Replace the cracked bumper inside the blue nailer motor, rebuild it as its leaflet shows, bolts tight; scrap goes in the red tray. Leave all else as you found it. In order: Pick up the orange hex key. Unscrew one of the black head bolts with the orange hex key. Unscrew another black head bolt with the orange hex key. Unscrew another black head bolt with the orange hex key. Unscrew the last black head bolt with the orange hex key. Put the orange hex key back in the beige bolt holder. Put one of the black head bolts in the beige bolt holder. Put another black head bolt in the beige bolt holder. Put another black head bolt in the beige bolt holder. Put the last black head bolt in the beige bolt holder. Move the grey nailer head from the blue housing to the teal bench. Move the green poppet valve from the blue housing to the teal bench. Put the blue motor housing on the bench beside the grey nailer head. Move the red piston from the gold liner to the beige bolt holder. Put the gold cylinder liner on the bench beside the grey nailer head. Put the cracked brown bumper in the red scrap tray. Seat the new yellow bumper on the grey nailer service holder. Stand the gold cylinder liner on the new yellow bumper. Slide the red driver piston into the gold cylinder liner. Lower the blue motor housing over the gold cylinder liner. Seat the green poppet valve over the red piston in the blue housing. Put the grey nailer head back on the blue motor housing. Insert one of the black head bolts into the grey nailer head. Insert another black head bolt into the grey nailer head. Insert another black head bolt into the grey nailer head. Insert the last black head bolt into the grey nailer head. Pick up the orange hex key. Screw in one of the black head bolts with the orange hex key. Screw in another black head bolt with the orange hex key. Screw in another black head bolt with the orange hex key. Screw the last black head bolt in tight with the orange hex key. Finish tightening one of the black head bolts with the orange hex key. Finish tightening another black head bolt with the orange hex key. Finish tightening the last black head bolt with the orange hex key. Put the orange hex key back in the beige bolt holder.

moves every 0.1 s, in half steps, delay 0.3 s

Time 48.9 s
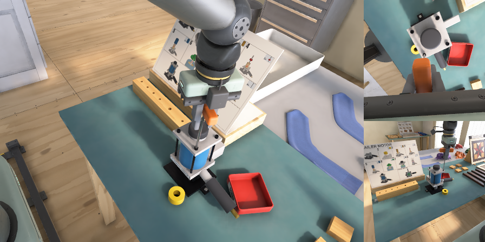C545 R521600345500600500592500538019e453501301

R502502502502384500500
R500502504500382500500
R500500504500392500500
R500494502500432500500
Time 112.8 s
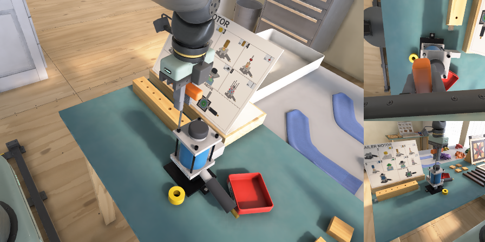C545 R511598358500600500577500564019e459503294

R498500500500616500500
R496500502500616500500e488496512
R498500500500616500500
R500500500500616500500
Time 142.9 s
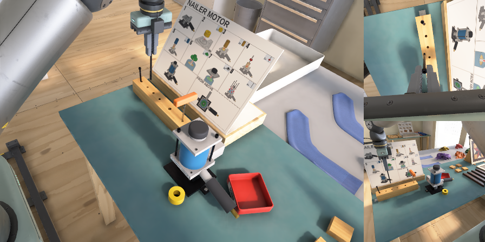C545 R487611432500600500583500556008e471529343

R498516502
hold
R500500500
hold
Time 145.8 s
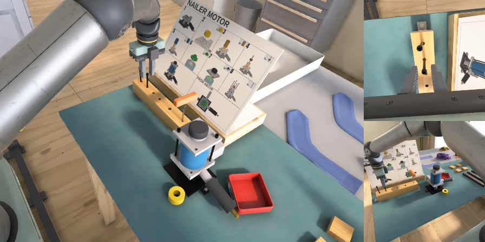C545 R484638440500600499579501561024e473547357

R506452490500508500500
R515442476500520500500
R531450449500540500500
R542466427500558500500
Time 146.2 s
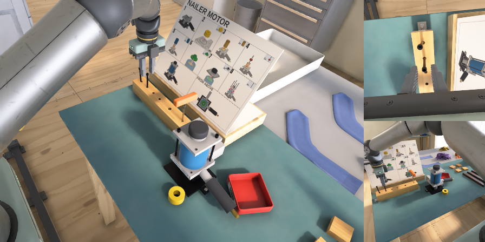C545 R484635440500600499579501561024e473545356

R550476417500566500500
R552478415500568500500
R552478413500570500500
R550478413500570500500e497456442
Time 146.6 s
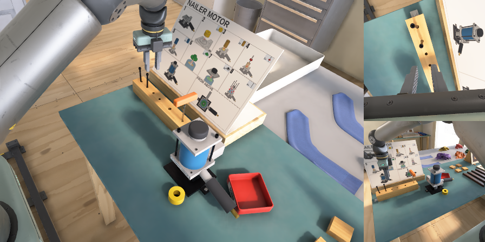C545 R490625430500600499593500536024e473534347

R550478413498568500500e495462446
R552480415498568500500e491464450
R550480415500570500500e487466454
R550478413500570500500e485470456
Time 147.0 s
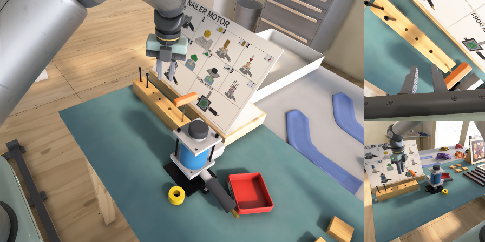C545 R501620411500600500599500484024e472523334

R552478415500568500500e487474460
R552478415500568500500e487476462
R550478413498568500500e489480466
R550480413498568500500
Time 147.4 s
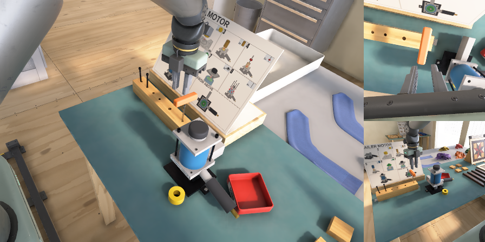C545 R513615392500600500577500436024e470516323

R550480415500568500500
R550482419500566500500
R542492429500558500500
R533506447500544500500
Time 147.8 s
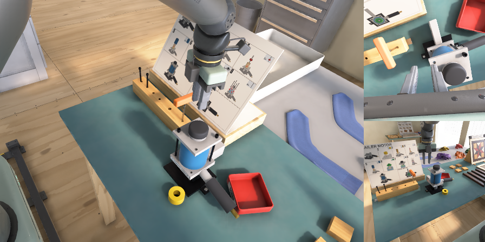C545 R524611373500600500534500406024e467511315

R517518470500524500500
R508524488500508500500
R502518498
hold
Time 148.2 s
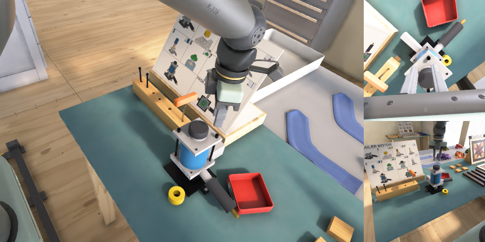C545 R534609357500600500491500400024e467510311

hold
hold
R498508500
R498518500
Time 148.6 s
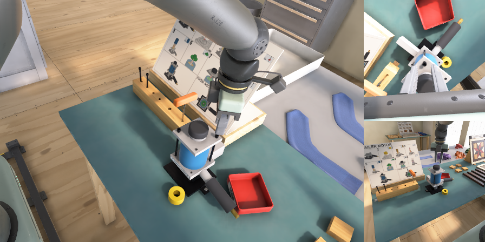C545 R534612356500600501487500401024e469511311

R498530500
R500534500
R500528500
R500520500
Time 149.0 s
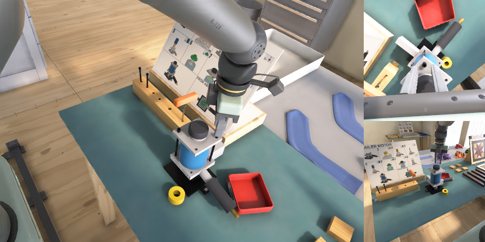C545 R534615356500600500488500401024e469511311

R500510500
hold
hold
R500500502500500500476
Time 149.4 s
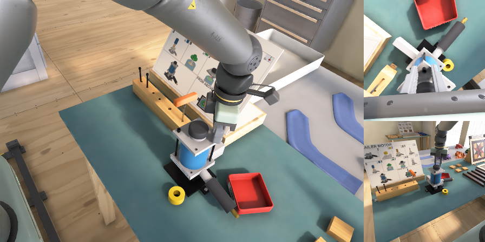C545 R534621356500600500488500401024e471513313

hold
R500500500
hold
R500492500
R500478500
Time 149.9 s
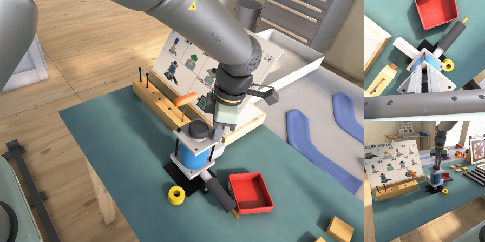C545 R534621356500600500488500401009e472513313

R500456500
R500430500
R500408500
R498398500
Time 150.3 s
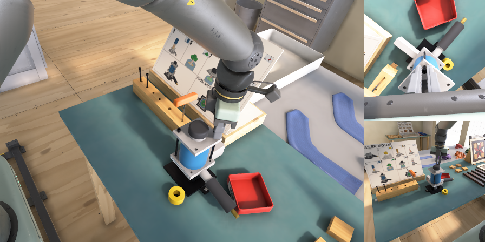C545 R534618356500600500488500401009e471513312

R496402504498502500500
R492412512498504500500
R483438534500510500500
R468470561500518500500
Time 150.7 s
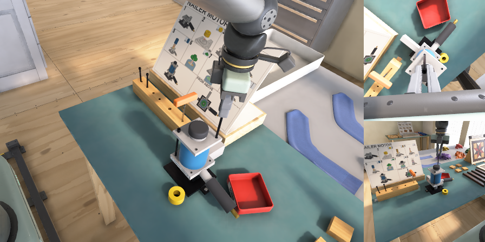C545 R534597356500600500488500401009e464508310

R454500581500522500500e495502526
R450520589500524500500
R450530587500526500500
R450532589500526500500
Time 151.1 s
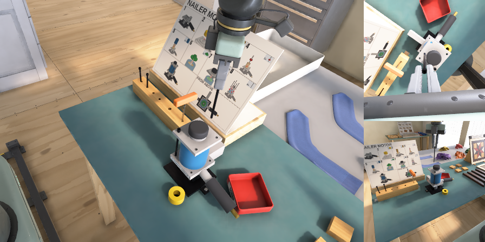C545 R528586366500600500478500403009e459505312

R450532587502526500500
R450532587502526500500
R450532587500526500500
R450536587500526500500
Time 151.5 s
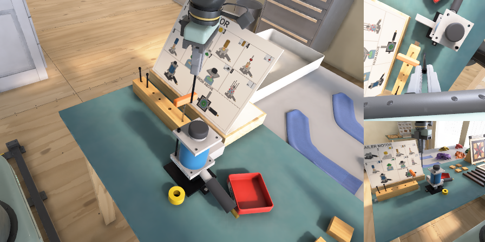C545 R517593385500600499459499409009e459507320

R452538585500524500500
R452538585502524500500
R452540585502526500500
R452542585500526500500
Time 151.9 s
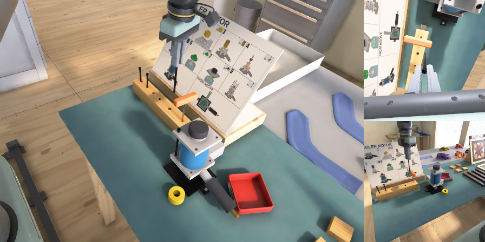C545 R506600404500600500442500419009e458512332

R456544581500524500500e495542558
R460548571500522498500e497542552
R471544551502516500500e495534540
R485538526502508500500e499522522
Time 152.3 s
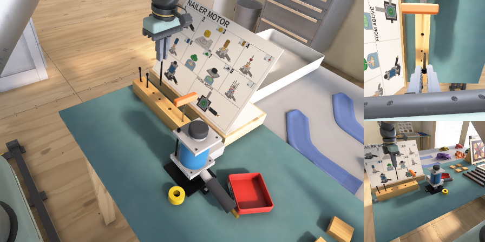C545 R495609423499600499427499431009e456520345

R496524506
R500510500
hold
hold
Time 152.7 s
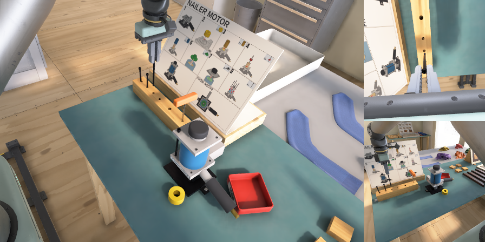C545 R490618432500600500421500439009e456527354

R500510500
R498520502502500500500
R498530502
R500530500
R500526500
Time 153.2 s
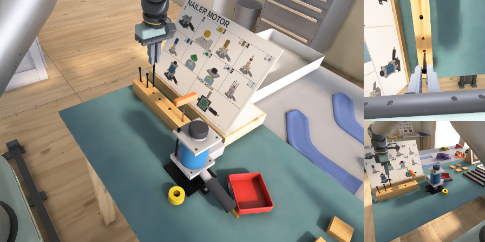C545 R490620432500600500421500439009e456528355

R500518500
R500508500
hold
R500500500
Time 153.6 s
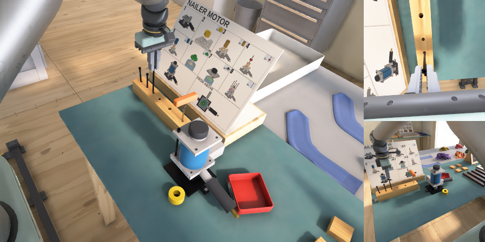C545 R490626432500600501421501439009e457530356

hold
R500502500
R500512500
R500526500
R500540500
R500546500
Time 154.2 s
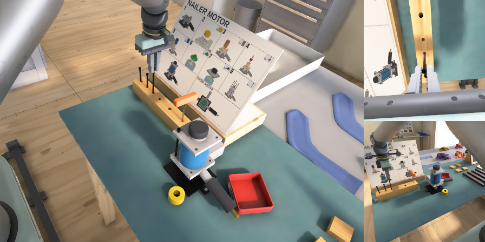C545 R490627432500600501421501439009e457531356

R500536500
R500524500500500498515
hold
hold
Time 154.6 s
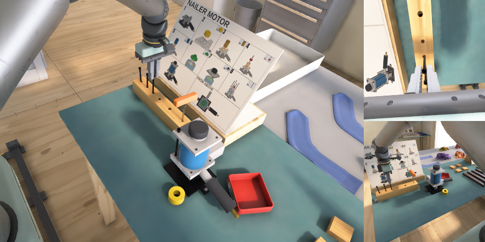C545 R490635432500600501421501439009e458534358

hold
R500498500
R500488500
R502472498
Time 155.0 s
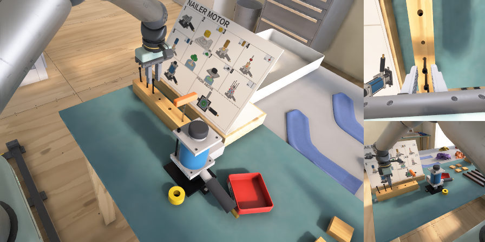C545 R490638432501600501421501439024e458535359

R504452488500496500500
R507440472500490500500
R515446442500482500500
R524460417500476500500
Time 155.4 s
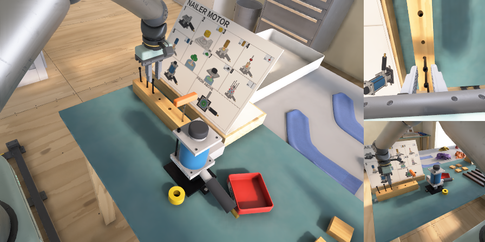C545 R490635432501600501421501439024e457533358

R526470405500472502500
R526472403498470502500e512454428
R526474403498470500500
R528474403498470500500
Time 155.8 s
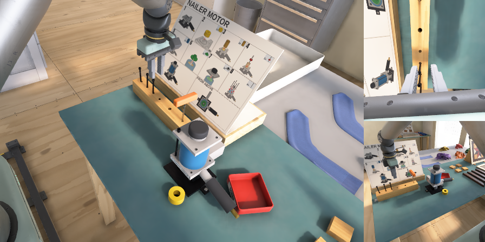C545 R493624420501600501429502429024e457523348

R526472403498470500500
R526472403498470500500
R526472405500472500500
R528472405500472502500
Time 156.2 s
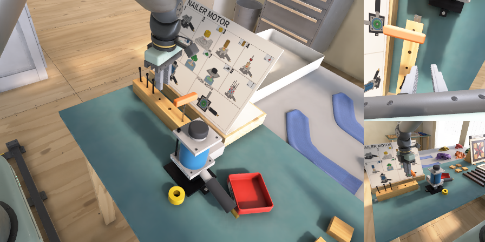C545 R499618399500600501447501415024e458513332

R526474403498470502500
R526476407498470500500
R522486421498476500500
R516502440498482500500
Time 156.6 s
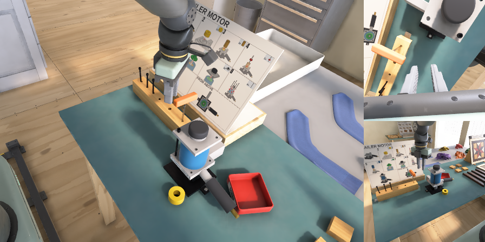C545 R505612378500600501467501406024e456506318

R509518466500490500500
R504522486500496500500
R502516496
R500506500
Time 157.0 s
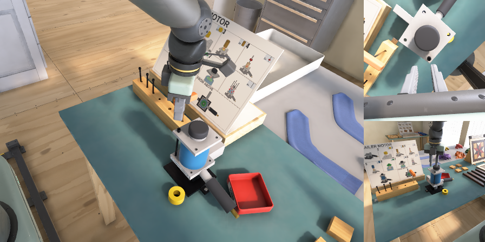C545 R510609361500600500486500401024e453502310

hold
hold
R500508502
R500518500
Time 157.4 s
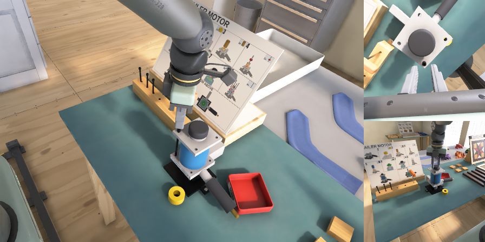C545 R510612359500600500487500401024e454503309

R500530500
R498534500
R498528500
R500520500e514506500
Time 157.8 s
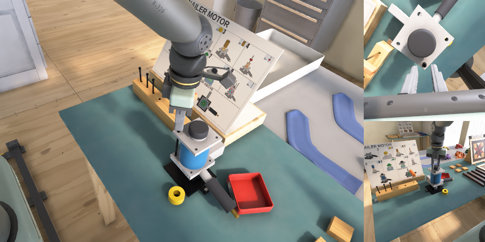C545 R511615359500600500487500401024e455503310

R500510500e510504496
hold
hold
R500500502500500500476
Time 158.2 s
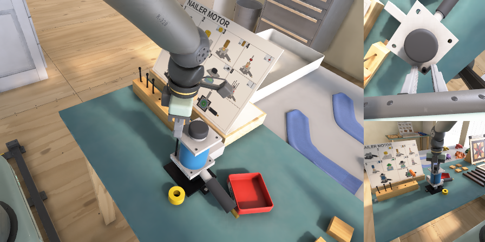C545 R510621359500600500487500401024e459505311

hold
R500500500
hold
R500498500
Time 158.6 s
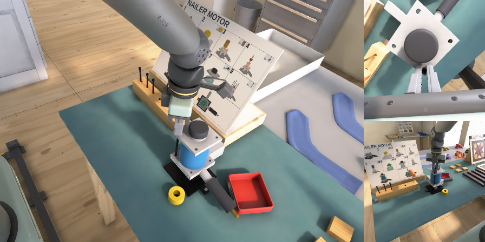C545 R510621359500600500487500401009e459505311

R500486500
R500468500
R500440500
R500416500
R500400500
R500398502
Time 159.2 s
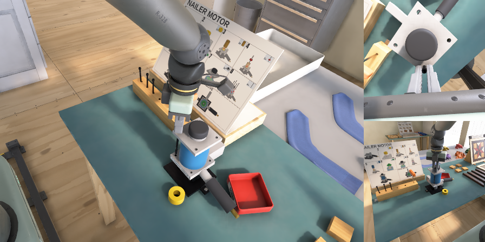C545 R510617359500600500487500401009e457504310

R498416514500504500500
R495442528500510500500
R487480558500520500500
R482510582500528500500
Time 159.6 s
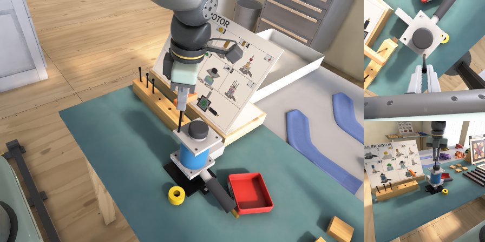C545 R510597359500600500487500401009e448499306

R481526599500532500500
R481530601500532500500
R479532601500532500500
R479534601500534500500
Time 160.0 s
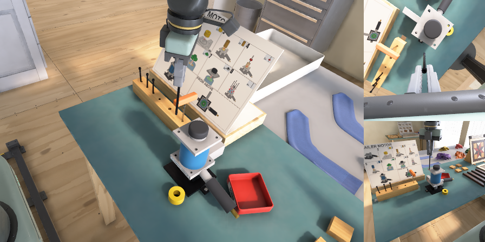C545 R508591371500600500474500404009e448500310

R481538599502534500500
R480544597502534500500
R480548595500534500500e522546567
R482550592500534498500
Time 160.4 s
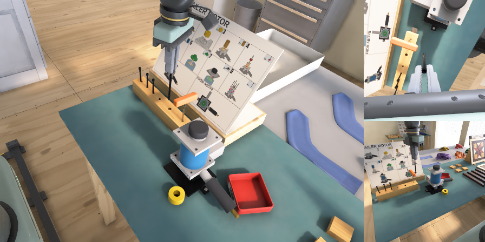C545 R503598393500600499450499413009e455507324

R484554584502530498500
R484556570502526500500
R491546542502516500500
R498534516
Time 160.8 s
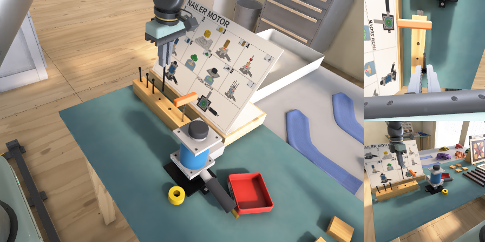C545 R498608414500600499429499429009e459517340

R500516502
R500506500500500500500
hold
hold
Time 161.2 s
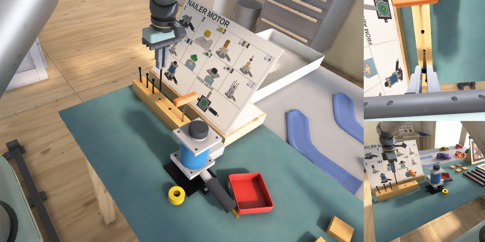C545 R496618424500600500421500438009e460525349

R498510500
R498520500
R500528502
R500532500
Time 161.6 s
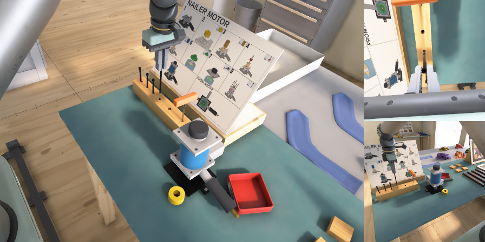C545 R496619424500600500421500439009e460525349

R500528500
R500518500
hold
hold
